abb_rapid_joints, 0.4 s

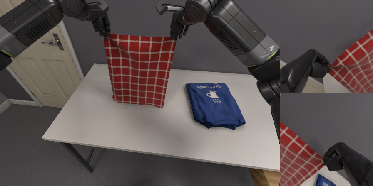R joints 87 34 -57 93 43 -87 48, 611 -174 1272, 32 -1 -95, 95 -4 32, 0, tips 16 48 121, 21 58 125, 4 56 124, -12 53 122, -28 55 109. L joints 98 30 -74 74 66 -60 29, 666 116 1271, 31 -10 -95, -90 30 -32, 0, tips 17 -45 123, 22 -55 125, 4 -47 125, -12 -47 122, -28 -49 110. Torso joints 390. Base. Head -3 45. Camera 74 -4 1485, 71 -4 -71, -5 -100 0
T_ROB_R: MoveAbsJ [87.0,33.7,-57.1,92.8,42.6,-86.5,47.9], vmax, fine, tool0;
T_ROB_R: g_MoveTo 0.0;
T_ROB_R: Set_thumb [15.7,47.5,120.8];
T_ROB_R: Set_index [20.5,58.1,124.7];
T_ROB_R: Set_middle [3.8,55.8,123.9];
T_ROB_R: Set_ring [-12.2,53.4,121.5];
T_ROB_R: Set_little [-27.6,55.3,109.4];
T_ROB_L: MoveAbsJ [97.7,29.6,-74.3,73.8,65.6,-60.2,29.2], vmax, fine, tool0;
T_ROB_L: g_MoveTo 0.0;
T_ROB_L: Set_thumb [17.1,-44.7,122.5];
T_ROB_L: Set_index [21.9,-54.7,125.4];
T_ROB_L: Set_middle [3.7,-47.1,124.6];
T_ROB_L: Set_ring [-12.3,-47.4,121.9];
T_ROB_L: Set_little [-27.5,-49.5,109.5];
Set_torso [390.4];
Set_base [0.0,0.0,0.0];
Set_head [-2.9,44.7];

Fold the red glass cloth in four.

T_ROB_R: MoveAbsJ [85.6,33.8,-57.0,92.8,43.8,-87.4,47.8], vmax, fine, tool0;
T_ROB_R: Set_thumb [16.9,54.1,118.3];
T_ROB_R: Set_index [20.4,50.1,121.5];
T_ROB_R: Set_middle [4.0,54.4,123.0];
T_ROB_R: Set_ring [-12.2,53.3,121.5];
T_ROB_L: MoveAbsJ [96.7,29.7,-74.5,73.8,66.3,-61.8,28.7], vmax, fine, tool0;
T_ROB_L: Set_thumb [17.5,-56.7,116.7];
T_ROB_L: Set_index [20.3,-44.9,121.6];
T_ROB_L: Set_middle [4.4,-42.8,122.1];
